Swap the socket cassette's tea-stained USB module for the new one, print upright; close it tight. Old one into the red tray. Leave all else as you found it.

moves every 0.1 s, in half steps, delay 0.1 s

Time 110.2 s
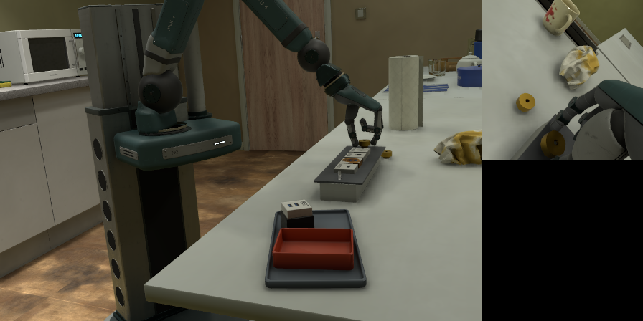C514 R571565537500600500596500474017t511524625i519568626m507543571e481451558

Rt504507499i497492499
Rt502511498i500488498
Rt499511498i501489498
Rt498510498
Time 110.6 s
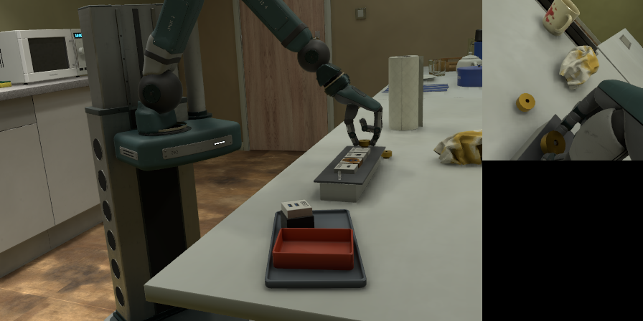C514 R571565537500600500596500474012t514527624i516564626m507543571e481451558

Rt498510498i503490497
Rt497511498i504489497
Rt496512498i505489497
Rt496513498i505488497
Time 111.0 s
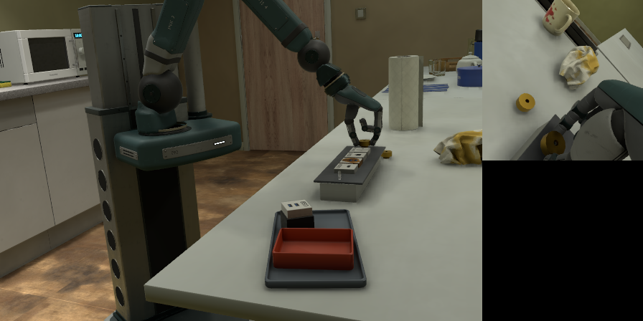C514 R571565537500600500596500473011t510528624i520564626m507543571e481451558

Rt497513499i505487497
Rt498513499i503487497
Rt500513499i501487497
Rt496502500i502497500
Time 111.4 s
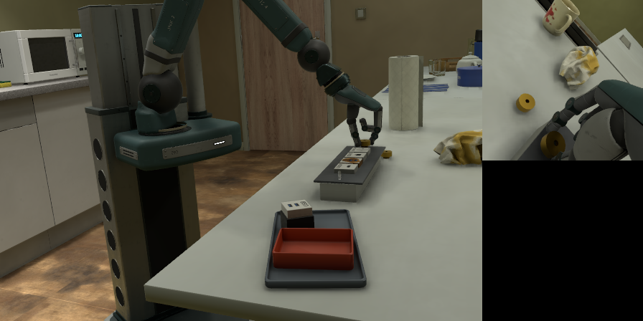C514 R571565537500600500596500474003t502533624i528560626m507543571e481451558

Rt495499500i503500500
Rt495497500i503502500
Rt499495500i500504500
Rt506492500i494507500
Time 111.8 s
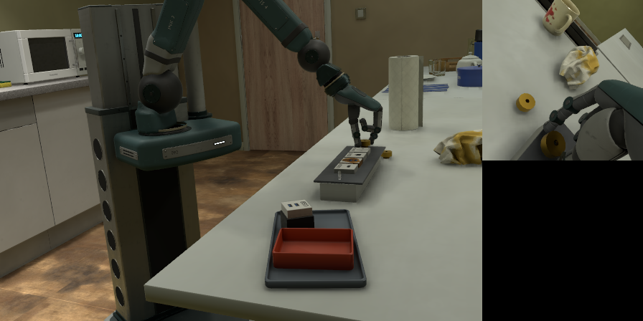C514 R571565537500600500596500474007t498530625i531562626m507543571e481451558

Rt513492500i487508500
Rt515493500i485506500
Rt512498499i490501499
Rt506505499i495494499
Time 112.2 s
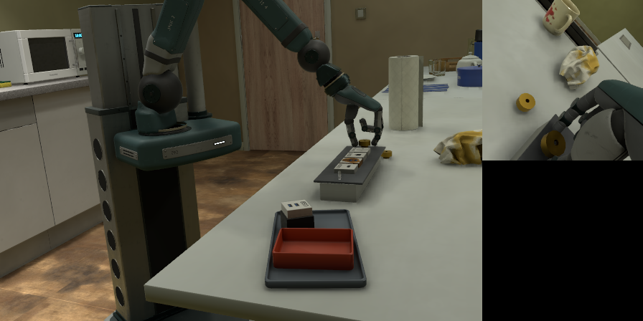C514 R571565537500600500596500474017t513523625i517568626m507543571e481451558

Rt503511498i500489498
Rt501512498i501488498
Rt499510498
Rt498510498i503490497
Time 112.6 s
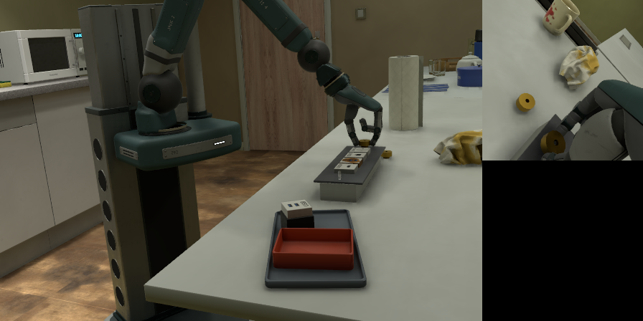C514 R571565537500600500596500474012t514527624i515564626m507543571e481451558

Rt497510498i504489497
Rt496511498i505489497
Rt496512498i505488497
Rt496513498i504488497
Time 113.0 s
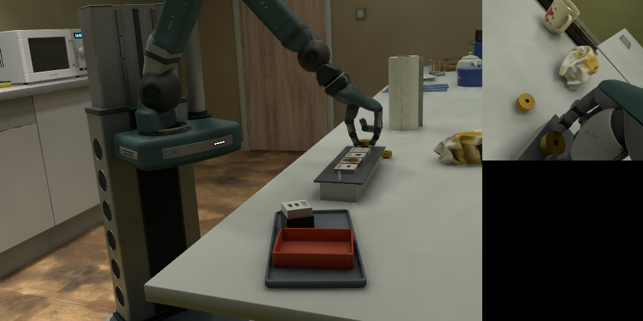C514 R571565537500600500596500473010t508528624i521564626m507543571e481451558

Rt498513499i503487497
Rt499513499i501487497
Ri499487497
Rt496500500i503498500
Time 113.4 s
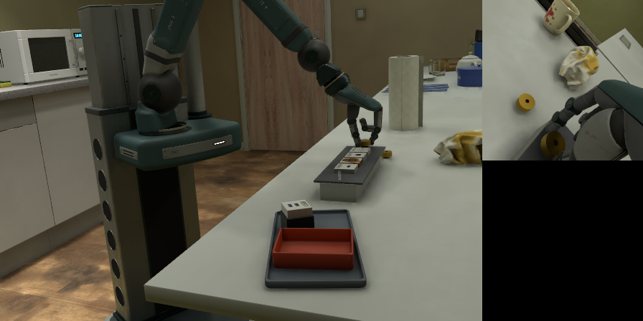C514 R571565537500600500596500473003t501534624i528560626m507543571e481451558

Rt495497500i504501499
Rt497496500i502503499
Rt503493500i497506499
Rt511492500i490508500
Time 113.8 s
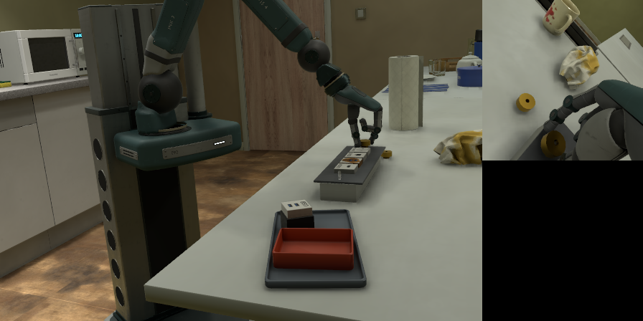C514 R571565537500600500596500474007t498530624i531562625m507543571e481451558

Rt516492500i486507500
Rt513496500i487503500
Rt508502500i493497500
Rt504509499i498491499
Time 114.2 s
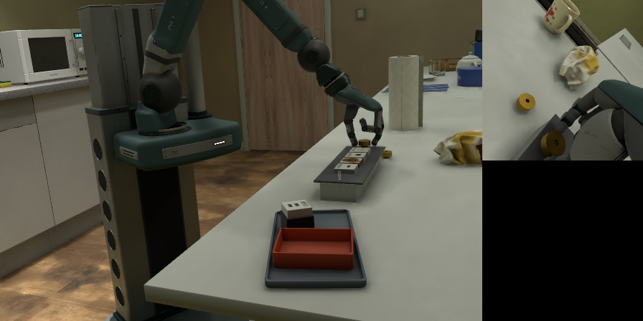C514 R571565537500600500596500474016t514524624i516568625m507543571e481451558

Rt502512498i501488498
Rt498510498i501489498
Rt498510498i502490498
Rt497510498i503490498
Rt496511498i504489497
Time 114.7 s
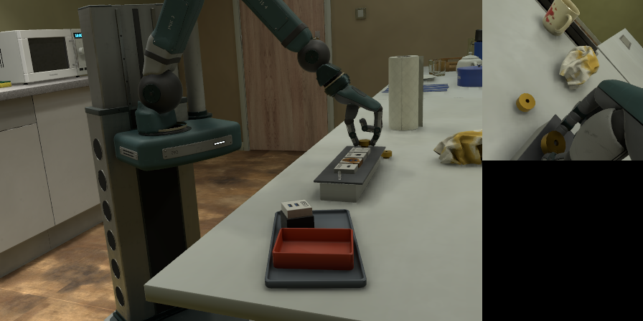C514 R571565537500600500596500474012t513527624i516564626m507543571e481451558

Rt496512498i505488497
Rt496513498i505488497
Rt496513498i504487497
Rt498513499i502487497
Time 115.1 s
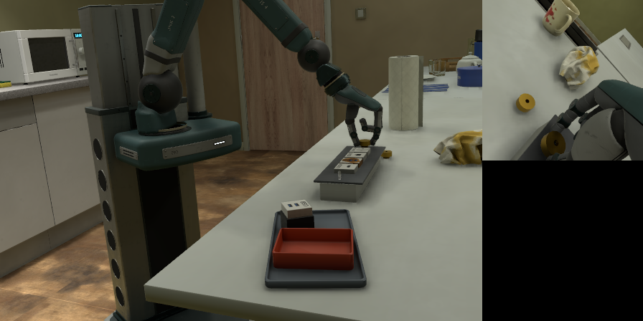C514 R571565537500600500596500473008t506529624i524563626m507543571e481451558

Rt500513499i500487497
Rt497502500i503497500
Rt495498500i504500500
Ri503501500
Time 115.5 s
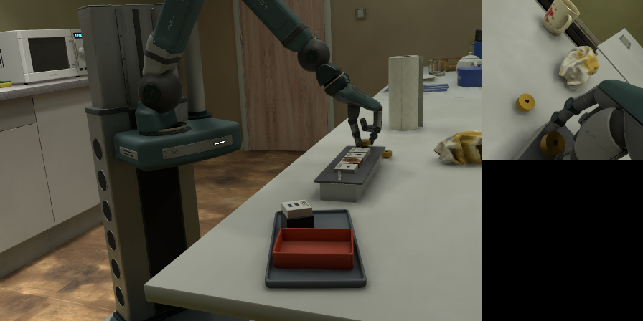C514 R571565537500600500596500473003t500534624i530560626m507543571e481451558

Rt500494500i499504499
Rt508492500i492507500
Rt514492500i487508500
Rt515493500i486506500
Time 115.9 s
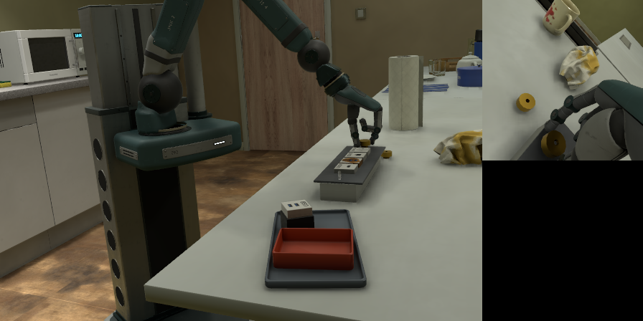C514 R571565537500600500596500474012t502527625i527565626m507543571e481451558

Rt510499499i491500499
Rt505506499i496493499
Rt502512498i500488498
Rt499511498i501488498
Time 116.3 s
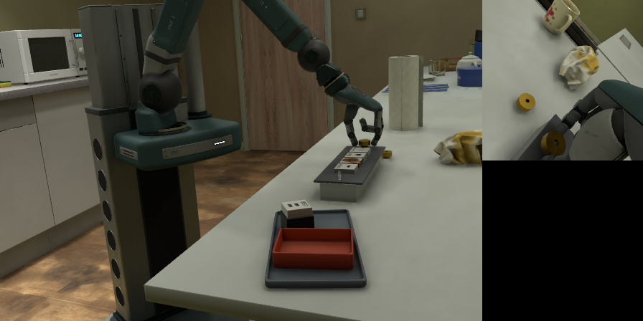C514 R571565537500600500596500474013t515526624i516565625m507543571e481451558

Rt498510498
Ri503490497
Rt497511498i504490497
Rt496512498i505489497
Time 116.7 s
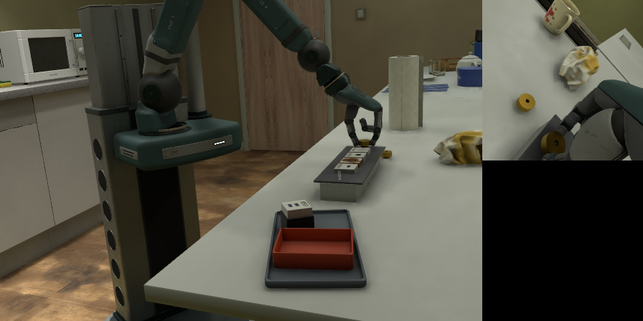C514 R571565537500600500596500474011t512527624i518564626m507543571e481451558

Rt496512498i505488497
Rt496513498i504488497
Rt497513499i502487497
Rt499513499i501487497
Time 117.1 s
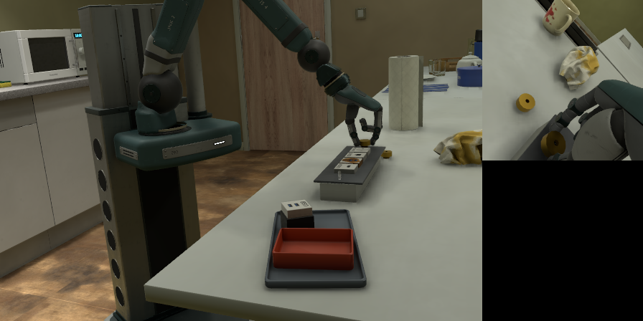C514 R571565537500600500596500473007t506530624i525562626m507543571e481451558

Rt496503500i503496500
Rt495500500i504499500
Rt495498500i504501500
Rt498496500i501503500
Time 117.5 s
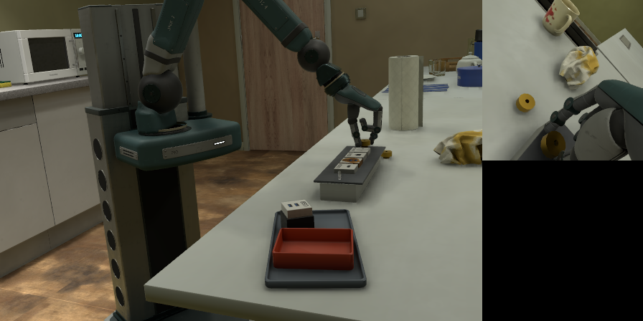C514 R571565537500600500596500473004t500532625i531560626m507543571e481451558

Rt505493500i495506500
Rt512492500i488508500
Rt515493500i485506500
Rt512497499i489502499
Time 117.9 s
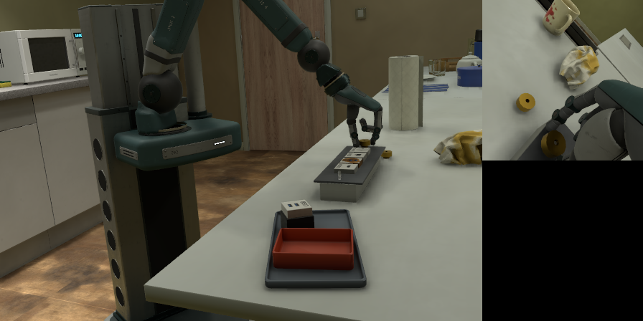C514 R571565537500600500596500474014t506526625i524567626m507543571e481451558

Rt507503499i494495499
Rt503510498i499490498
Rt501512498i500488498
Rt498510498i501490498
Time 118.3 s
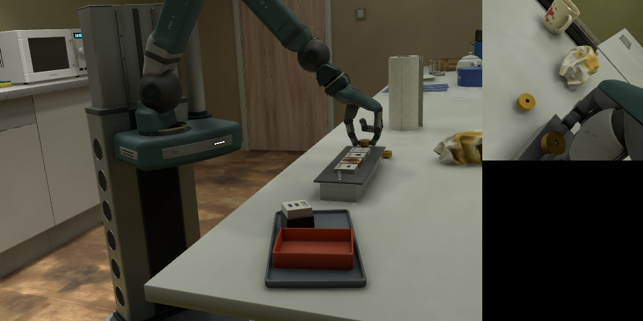C514 R571565537500600500596500474012t515527624i515564626m507543571e481451558

Rt498510498i503490497
Rt497510498i504490497
Rt497511498i505489497
Rt496512498i504489497
